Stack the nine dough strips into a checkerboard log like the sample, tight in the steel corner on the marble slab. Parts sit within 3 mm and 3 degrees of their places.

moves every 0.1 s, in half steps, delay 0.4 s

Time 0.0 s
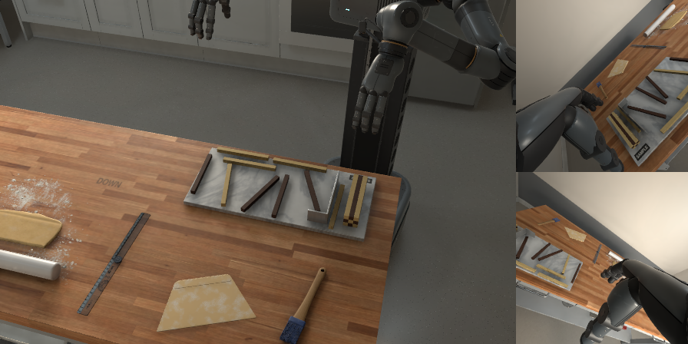C543 R469681585500600500455500411096t517487622i529606624m506607625r482607621e472658695 L563702514500600500545500590096t517513622i529394623m506393625r482393621e651699555

hold
B505500505
B517500519
L500502496 B533501536
R499506484 B545502550
L501512480 B549503554
B545502549
B535501536
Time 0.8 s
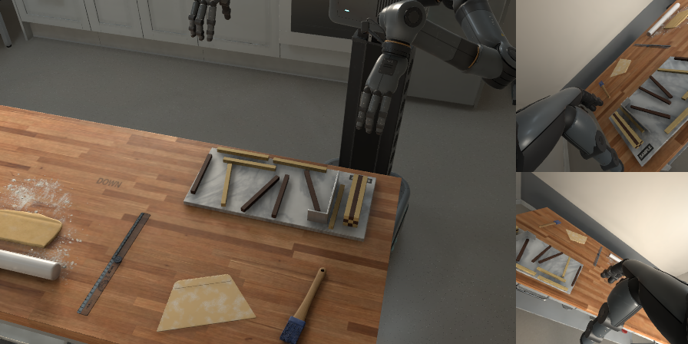C543 R471680575500600499459499409096t517487622i529606624m506607625r482607621e468658682 L568701509500600499540501592096t517513622i529394623m506393625r482393621e654699551

B520501519
L499488522
R498492526 L497488522
hold
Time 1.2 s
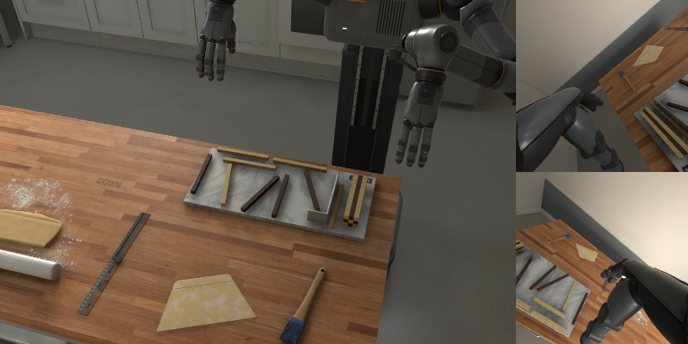C543 R478682534500600501473501404096t517487622i529606623m506607625r482607621e459658645 L584704483500600501526499597096t517513622i529394623m506393625r482393621e663699543

hold
hold
hold
hold
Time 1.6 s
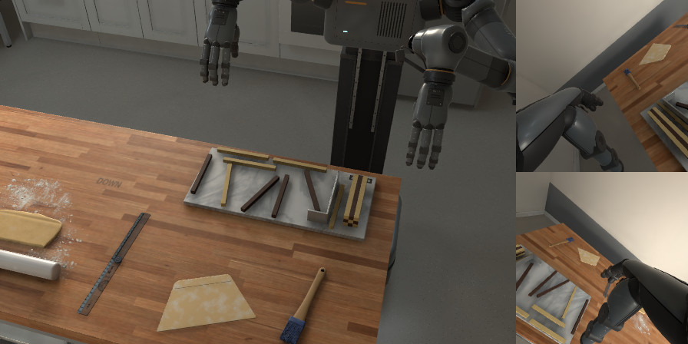C543 R479680537500600499474499404096t517487622i529606623m506607625r482607621e459657643 L585701486500600500525500597096t517513622i529394623m506393625r482393621e663699542

R501496508
L501496508
hold
hold
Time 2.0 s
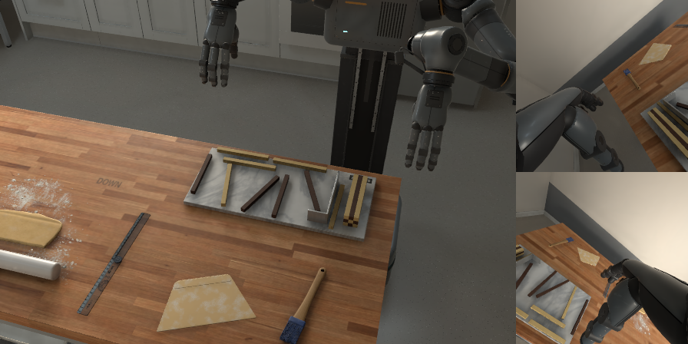C543 R479681534500600500474500403096t517487622i529606623m506607625r482607621e459658643 L585703484500600501525499597096t517513622i529394623m506393625r482393621e663699542

Rr501492501
Rr503463497
Rr505438472
Rr504448451
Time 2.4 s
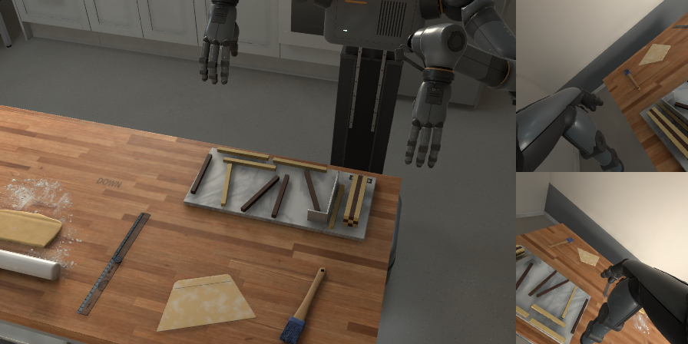C543 R479681535500600500474500403096t517487622i529606623m506607625r482607621e459658643 L585702485500600500525500597096t517513622i529394623m506393625r482393621e663699543

Rr501475456 L500498500
Rr500495477
hold
Rr500500495
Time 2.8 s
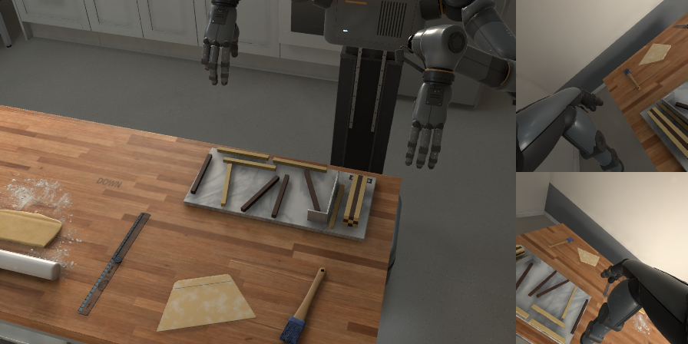C543 R479681535500600500474500403096t517487622i529606623m506607625r487544593e459658643 L585702485500600500525500597096t517513622i529394623m506393625r482393621e663699543

R506504502t500505502i499495501m500494500
R516514499t500511502i499489501m500489500
R532534496t500511502i499488501m500488500
R552556493502500500500t500511500i499488500m500488500
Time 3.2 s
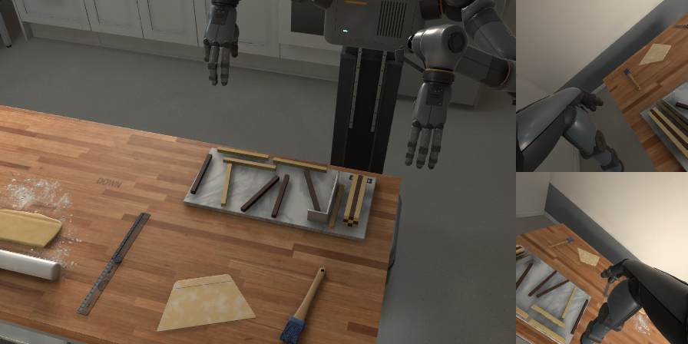C543 R479681535500600500474500403096t517487622i529606623m506607625r487540569e459658643 L585702484500600500525500597096t517513622i529394623m506393625r482393621e663699542

R567572490t500510500i499489500m500488500
R579582489502500498500t500509500i499489500m500488500
R584586491502502498500t500511500i499489500m500488500
R584586491502502500500t500510500i499489500m500488500
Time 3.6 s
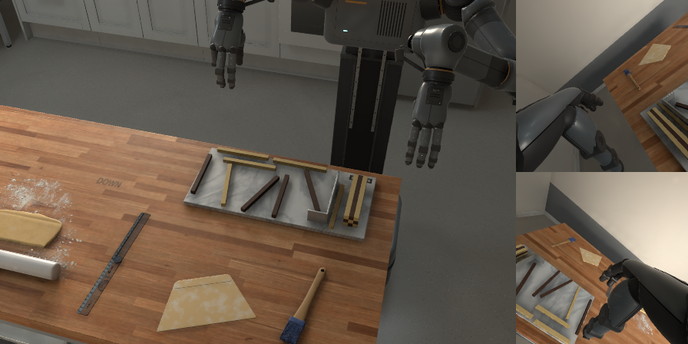C543 R485688534500600500474500404076t517500624i528592625m506593625r487540567e458661640 L585702485500600500525500597096t517513622i529394623m506393625r482393621e663699542

R585586488502500500500t500509500i499488500m500488500
R585588488t500509500i499488500m500488500
R583588489502500498500t500510500i499494500m500495500e520564435
R584588491t500510500i500495500m500495500
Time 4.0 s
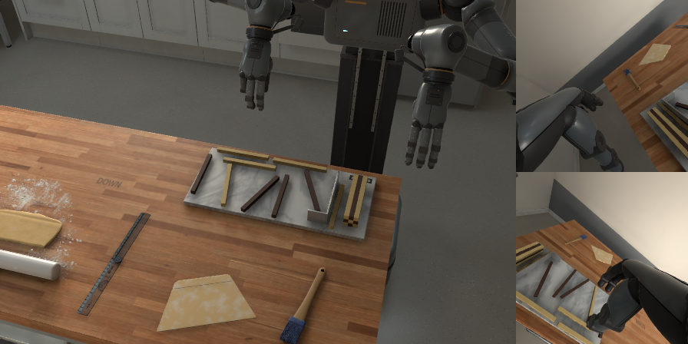C543 R503706532500600502472502404048t517513624i526577625m506577625r487540567e456675628 L585702485500600500525500597096t517513622i529394623m506393625r482393621e663699542

R584586491502500500500t500503499i500496499m500497499r500500499
R582586491502500500500t501511497i499492498m500491498r500500498
R570576492t500503500i500500499m500499500r500501500
R554560493t500508498i500498499m500498499r500500499
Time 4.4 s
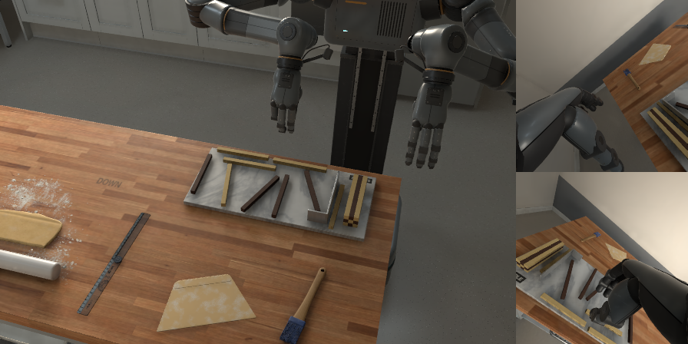C543 R521726529501600504472504404026t517524624i525566625m506567625r487540567e460690613 L585702484500600500525500597096t517513622i529394623m506393625r482393621e663699542

R536540496t499497501i500503501m500503501r500500501
R522522499500500498500t499498501
R510512499e504500494
Re500496498
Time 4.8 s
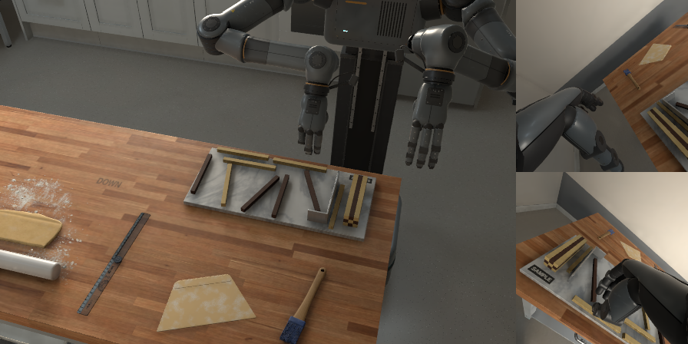C543 R536742527501600505472505404015t517531623i525562623m506563624r487540566e469703602 L585702484500600500525500597096t517513622i529394623m506393625r482393621e663699542

Ri500501500
hold
hold
hold
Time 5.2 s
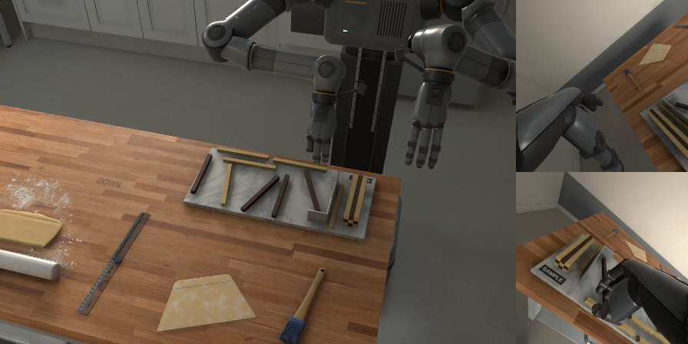C543 R539746526502600505472505404019t517529624i525564624m506564625r487540567e470704600 L585702485500600500525500597096t517513622i529394623m506393625r482393621e663699542

R498510500
R496520498
R496532496
R498540496
R498536500
R500526500
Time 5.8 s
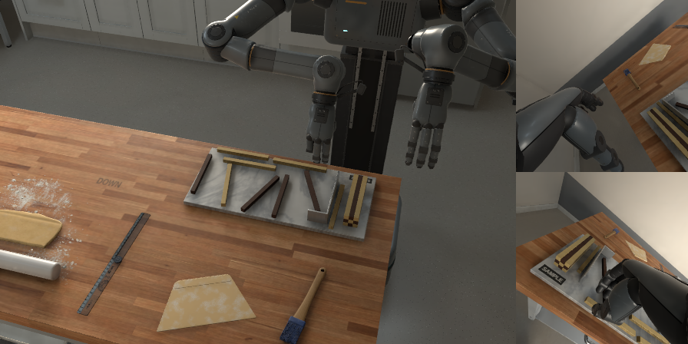C543 R539747526502600505472505404019t516529624i525565624m506564625r487540567e470705601 L585702485500600500525500597096t517513622i529394623m506393625r482393621e663699542

R502516500500500500500
R500512502
hold
R500504500
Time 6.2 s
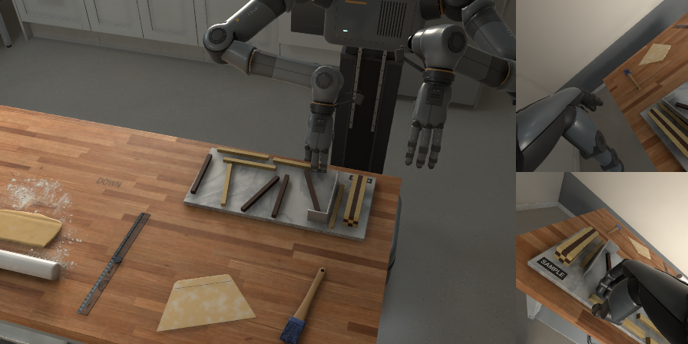C543 R538755526502600505472505404019t516529624i525565624m506564625r487540567e471708602 L585702484500600500525500597096t517513622i529394623m506393625r482393621e663699542

hold
hold
hold
R500502502t500504500i500499501m500498500
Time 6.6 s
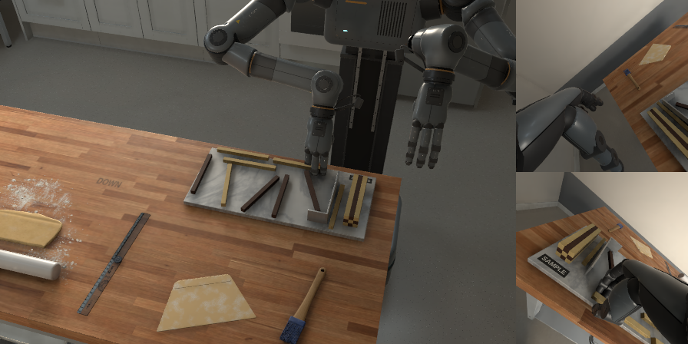C543 R538756526502600505472505404019t516529624i525564624m506564624r487540567e471708603 L585702485500600500525500597096t517513622i529394623m506393625r482393621e663699542

Rt500506500i500497500m500495500
Rt500506500i500495500
Rt500505500i499494500m500495500
Rt500501500m500499500
Ri499494500m500501500
Rt500502499i500496499m500499499
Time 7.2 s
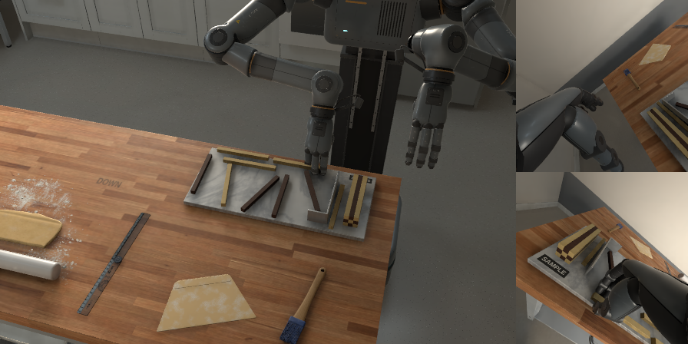C543 R538756526502600505472505404011t516534624i525562625m506560625r487540567e471708603 L585702485500600500525500597096t517513622i529394623m506393625r482393621e663699542

Rt501507498m500496499r500500499
Rt501509497i500496498r500500497
Rt501508498
Rm500497499r500500497
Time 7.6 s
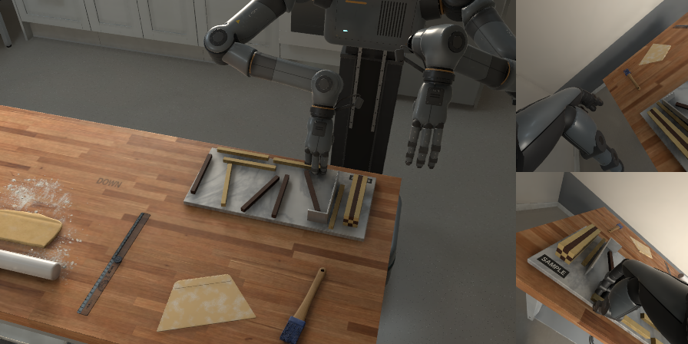C543 R538756526502600504472505404010t516534624i525559626m506560625r487540567e471708602 L585702485500600500525500597096t517513622i529394623m506393625r482393621e663699542

Rr500500497
Rr500500497
R500500500
R498492500r500501498
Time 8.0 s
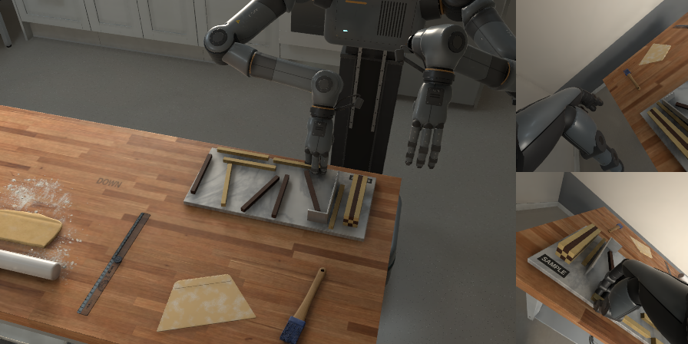C543 R538756526502600505472505404007t516536623i525559625m506559625r487540564e471708603 L585702485500600500525500597096t517513622i529394623m506393625r482393621e663699542

R500478500
R500454500502498506500e497476482
R502436500503492510500e498466474
R508442497503472510500e491464487
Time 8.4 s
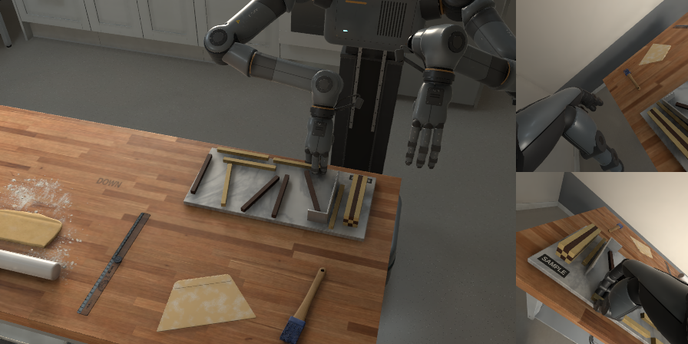C543 R538756526502600505472505404006t516536623i525559625m506559625r487540560e471708602 L585702485500600500525500597096t517513622i529394623m506393625r482393621e663699542

R510460497501450508500e484464503
R510478497500440504500e477466516
R510490497500438500500m500496498r500501499
R510496497500436498500
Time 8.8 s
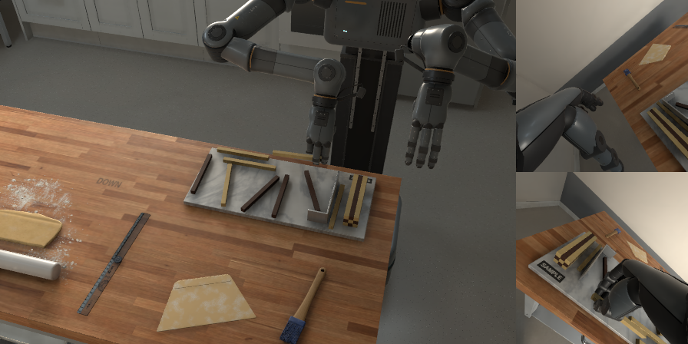C543 R539745526496600506481505402006t516536623i525559625m506559625r487541560e470702599 L585702484500600500525500597096t517513622i529394623m506393625r482393621e663699542

R510496497500436498500
R510496495500436500500
R510496495500438500500
R510498495500438500500
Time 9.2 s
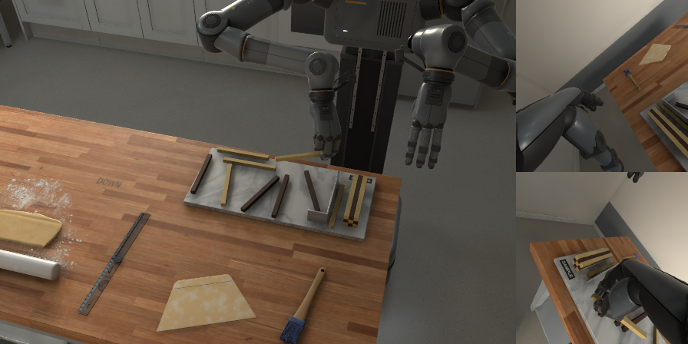C543 R541742525492600503527505404006t516536623i525559625m506559625r487542559e466696602 L585702485500600500525500597096t517513622i529394623m506393625r482393621e663699542

R508498495500436500500
R508500495500436500500
R510502497500438500500
R510506497500448500500
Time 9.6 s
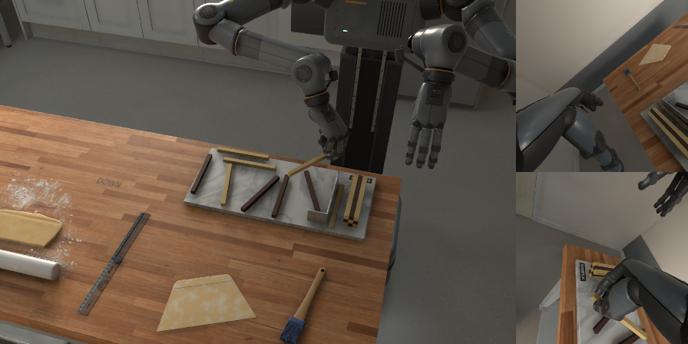C543 R543741524491600499568505427006t516536623i525559625m506559625r487542559e465691602 L585702485500600500525500597096t517513622i529394623m506393625r482393621e663699542

R510510497500458500500
R508512497500476500500
R504512498500490500500
R500508500
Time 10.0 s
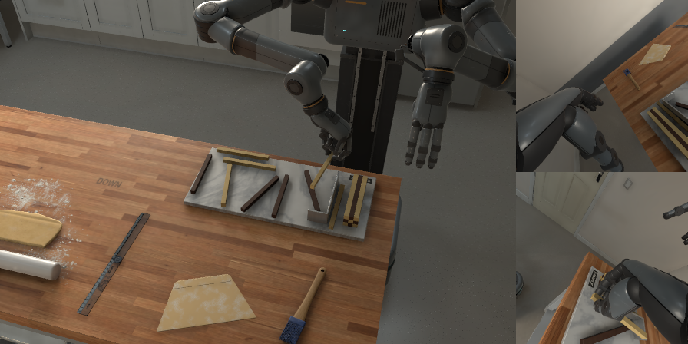C543 R546741523492600495593505464006t516536623i525559625m506559625r487542559e467688598 L585702484500600500525500597096t517513622i529394623m506393625r482393621e663699542

hold
R500500502500500500500
hold
hold
